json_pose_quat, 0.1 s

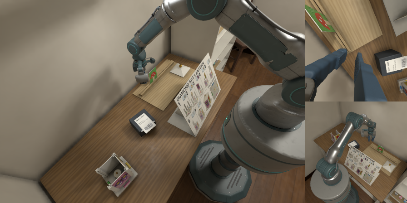R 673 124 183, 0 1 -100, -73 69 1, 26. Base. Camera 178 533 823, 44 -40 -80, -76 -65 -9
{"arm": {"position": [0.673, 0.124, 0.183], "rotation": [0.000, -0.395, 0.919, 0.004], "gripper": 0.026}, "base": [0.000, 0.000, 0.000]}

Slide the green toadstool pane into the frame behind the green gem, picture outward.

{"arm": {"position": [0.691, 0.076, 0.183], "rotation": [0.001, -0.508, 0.861, 0.000]}}
